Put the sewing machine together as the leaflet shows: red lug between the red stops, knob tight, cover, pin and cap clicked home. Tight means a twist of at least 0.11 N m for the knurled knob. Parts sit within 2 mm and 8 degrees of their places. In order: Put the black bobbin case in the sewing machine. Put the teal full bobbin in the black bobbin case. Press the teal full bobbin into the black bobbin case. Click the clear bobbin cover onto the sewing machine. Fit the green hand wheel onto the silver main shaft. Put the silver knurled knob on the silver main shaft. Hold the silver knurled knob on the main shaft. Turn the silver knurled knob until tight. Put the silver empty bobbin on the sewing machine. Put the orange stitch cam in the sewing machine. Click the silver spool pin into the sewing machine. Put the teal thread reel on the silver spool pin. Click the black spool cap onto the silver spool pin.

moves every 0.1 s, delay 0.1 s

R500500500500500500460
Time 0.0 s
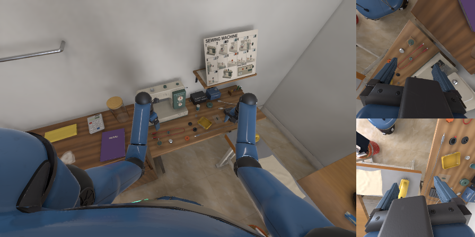C554 R581678365500600501436500577094e565634287 L456678367502600504422499563094e450646289

R496501495500504501460 L496499502500504501500
R489504489500509503460 L489498506501509503500
R481509481501516506500 L480498511501516505500
R474512473501523509500 L472498516502523507500
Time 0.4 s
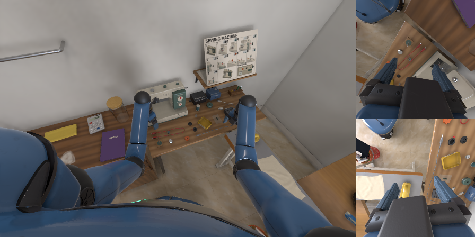C554 R578679361497600501444498583088e564636285 L453678369499600505428496570094e450646290

R469512468501527510469 L467497519502527509500
R468509465500529511500 L466496520502529509500
R469504462500529511500 L465495520502529509500
R471499461501529511500 L465494520503529510500
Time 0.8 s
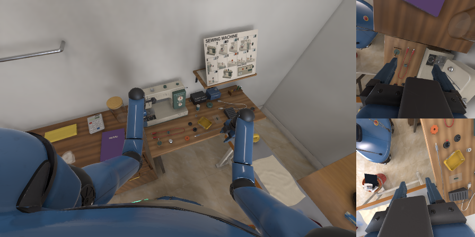C554 R565684347483598506483491598050e561645270 L438677377490599510464487592094e447643295

R472494459501529511500 L465492518503530510500
R473490457500529512500 L464488516502530510500
R474488457500530512500 L463483513502530509500
R475488457501530511500 L462478510502530509500
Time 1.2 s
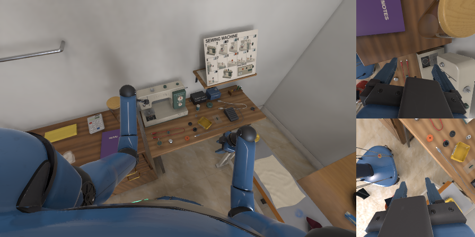C554 R553681329472594518529491595050e557652247 L422672385482596519510482598094e443642298

R475488458501528510500 L461473507503529510500
R476488460500526510500 L461468504503529510500
R482490468500521509500 L461465503502530509500
R488493477500515507500 L460464503502530509500
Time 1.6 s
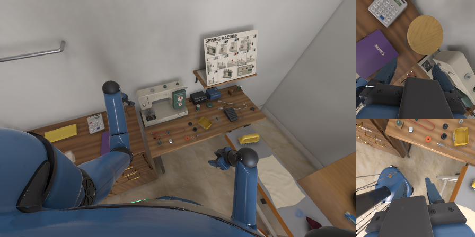C554 R544676313469590530563496578050e553652222 L407662387480593530549483586094e437640299

R493497488500509504500 L460465503502529510500
R497499496 L461465503502529510500
L463466502502528509500
L465468502502527509500
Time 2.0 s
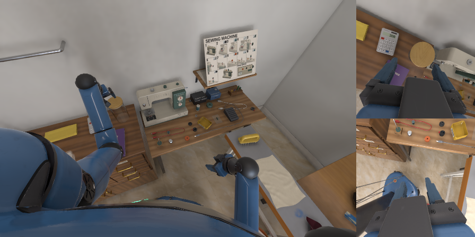C554 R540674306468588535574500567050e552650211 L388644388484589543586492550094e427636302

L472473501501522507500
L480481500501515505500
L489489500501509503500
hold
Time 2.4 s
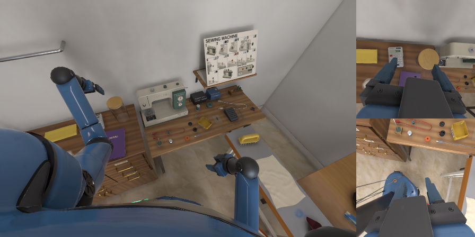C554 R540674306468588535574500567050e552651211 L377635388489587548597499525094e418631305

L500499501
hold
hold
B501499502
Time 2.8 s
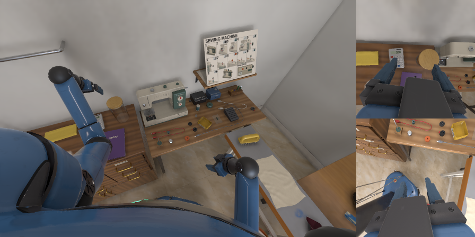C554 R540674306468588535574500567050e552650211 L376634389489587549598500522094e416630305

B504496506
B509493511
B514489516
B518485521
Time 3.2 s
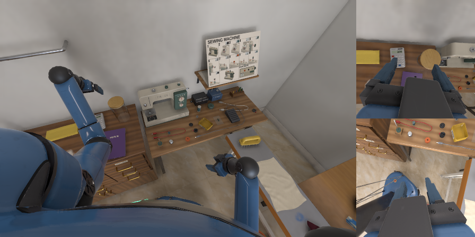C554 R541674307468588535574500567050e552651211 L377634389489587549598500522094e417630306

L502500502 B522482527
B526480532
B530477535
B533474539
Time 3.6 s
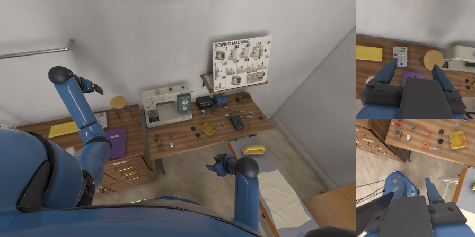C554 R540674306468588535574500567050e550651210 L376634389489587549598500522094e416630305

B535473543
B537472545
B539470546
B540469548
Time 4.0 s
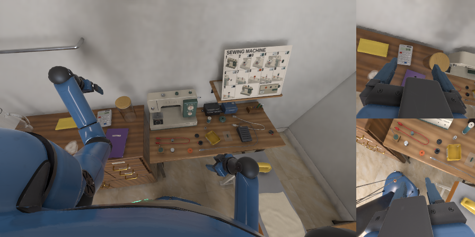C554 R540674306468588535574500567050e550651209 L376633389489587549598500522094e416630305

B540469549
B540469549
B540469548
B539470547
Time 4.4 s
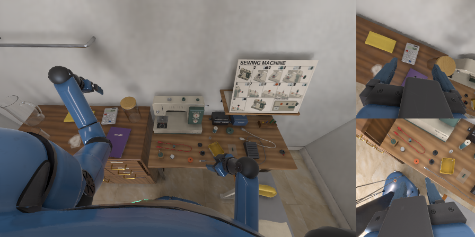C554 R540674306468588535574500567050e550651209 L376634389489587549598500522094e416630305

B537471545
B534473542
B532475538
B529478535
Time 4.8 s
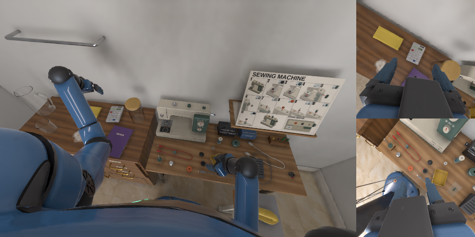C554 R540674306468588534574500567050e550650209 L376634388489587549598500522094e415630305

B525480531
B521483527
B518486521
B513489516
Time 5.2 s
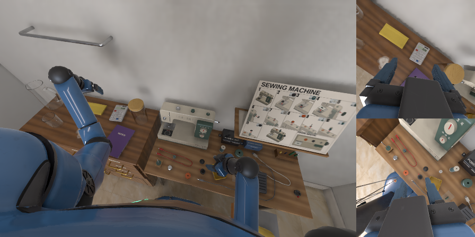C554 R540674306468588534574500567050e551650210 L376634388489587549598500522094e416630305

B509492511
hold
hold
hold
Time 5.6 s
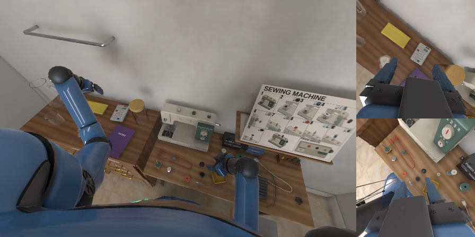C554 R540674306468588534574500567050e552650211 L376634388489587549598500522094e416630305

hold
hold
hold
hold
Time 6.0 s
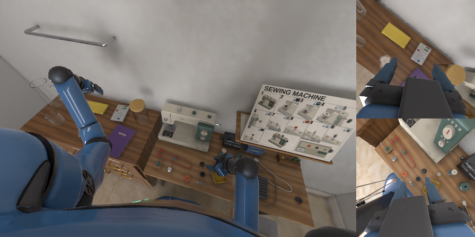C554 R541674306468588535574500567050e552651212 L376634389489587549598500522094e417630305

R500502500 L500501500
R500505499e500506500 L499505499e500506500
R500510499e500512500 L499511499e500512500
R500516500e500518501 L500516500e500517500
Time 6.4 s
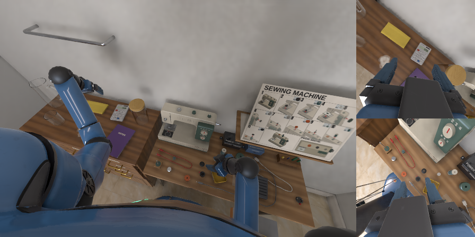C554 R540675306468588535574500567050e552650211 L376634389489587549598500522094e416630305

R500521501e500520500 L501520501e500520500
R500525500e500521498 L501525500e501522499
R500525500e500520498 L500525500e501523498
R500522499e500520499 L500522499e500521499
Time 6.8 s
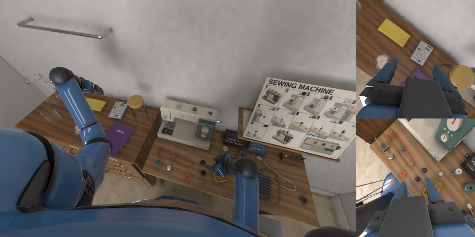C554 R540676306468588535574500567050e552649211 L376635388489587549598500522094e417629305

R500519499e500520500 L500520499e500520500
R500519500e500520500 L500520500e500520500
R500521501e500520500 L500520500e500520500
R500520500e500520500 L500519500e500520500
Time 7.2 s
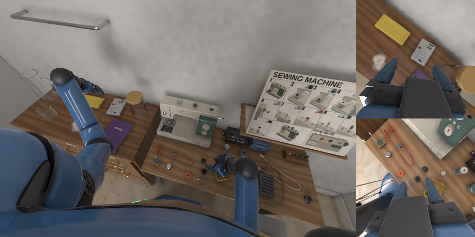C554 R540676306468588535574500567050e552649211 L376636389489587549598500522094e417630305

R500520500e500520500 L500520500e500520500
R500519500e500520500 L500519500e500520500
R500519500e500520500 L500519500e500520500
R500518500e500520500 L500518500e500520501
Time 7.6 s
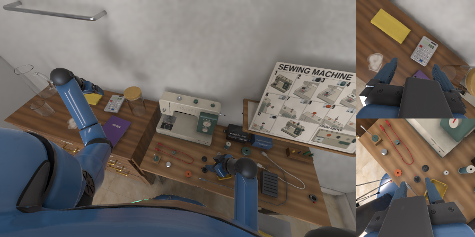C554 R540676306468588535574500567050e552649211 L376636389489587549598500522094e417630304

R500519500e500520500 L500519500e500520500
R500520500e500520500 L500519500e500520500
R500519499e500520500 L500519499e500520500
R500519499e500520500 L500519499e500520500
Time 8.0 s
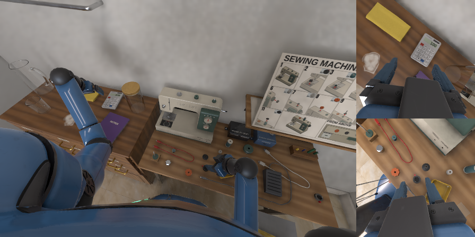C554 R540676306468588535574500567050e552649211 L376635389489587549598500522094e417630305

R500520500e500520500 L500521500e500520500
R500521500e500520500 L500520500e500520500
R500520500e500520500 L500520500e500520500
R500517500e500520501 L500517500e499519501
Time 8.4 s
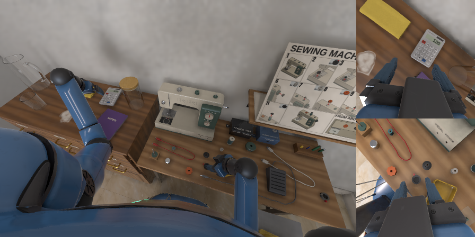C554 R540676306468588535574500567050e552649211 L376635389489587549598500522094e417630305

R500513500e500521503 L500513500e498517503
R500508500e500514502 L500507500e499511502
hold
hold
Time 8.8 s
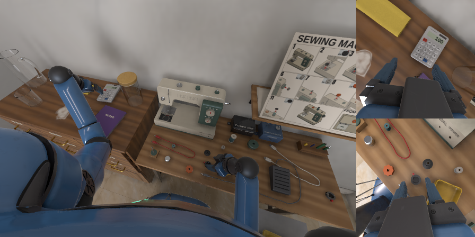C554 R540674306468588535574500567050e552651211 L376633389489587549598500522094e416630305

hold
hold
hold
R498507502
R496514503500501500500
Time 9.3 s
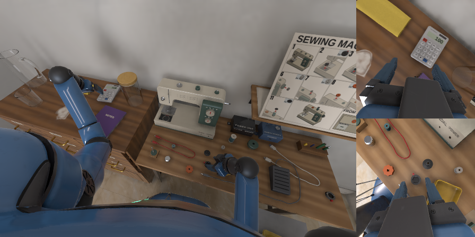C554 R540674306468588535574500567050e552651212 L376634389489587549598500522094e417630305

R494519504500502500500
R493520505500502500500
R494518505
R497513503
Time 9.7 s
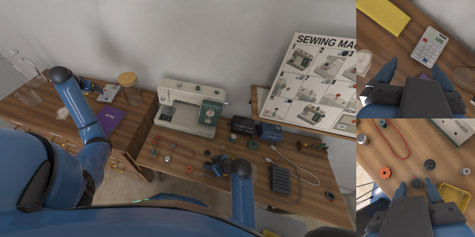C554 R538682308469588535575500566050e553650210 L376634389489587549598500522094e417630305

R499507501
hold
hold
hold
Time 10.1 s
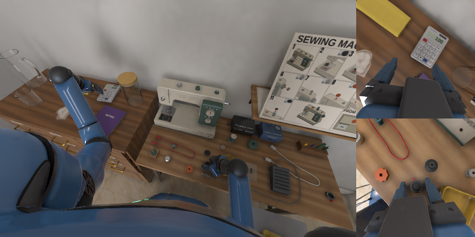C554 R537685309469588535576500566050e554650210 L376634389489587549598500522094e417630305

R500500500500500500497
hold
hold
R500500500500500500497
hold
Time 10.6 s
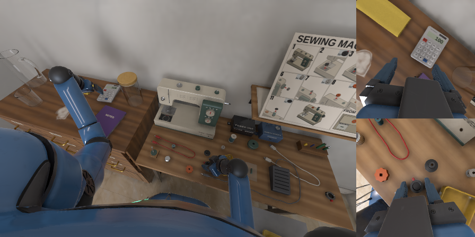C554 R537685309469588535576500566047e554650210 L376634389489587549598500522094e417630305

R500500500500500500497
hold
R500499500500500500497
hold
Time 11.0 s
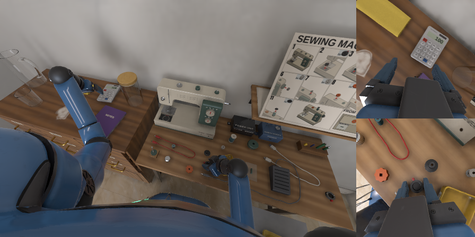C554 R537686309469588535576500566041e554650210 L376634389489587549598500522094e417630305

R500500500500500500497
hold
R500500500500500500497
hold
